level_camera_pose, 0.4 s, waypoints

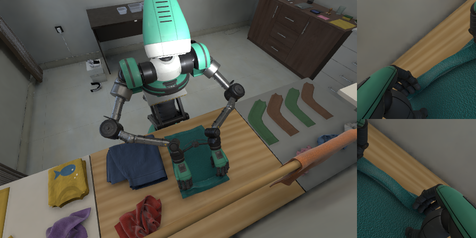R 50 909 280, 6 99 -14, 35 -16 -92, 37, tips 15 21 124, 21 73 125, 4 73 125, -12 74 122, -28 76 110. L 212 906 337, 5 99 -16, -35 16 92, 37, tips 15 -21 124, 21 -73 125, 4 -73 125, -13 -74 122, -28 -75 109. Base. Camera 1738, 1 80 61, 100 -1 0
R512727320506599486535484408037t500500500i500500500m500500500r500500500l500500500 L553726334505599484465516592037t500500500i500500500m500500500r500500500l500500500 B500500500

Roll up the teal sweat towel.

R514722316503600492535492407056t500490500i500509500m500509500r500509500l500509500 L555721330502600492465508593056t500510500i500491500m500491500r500492500l500491500
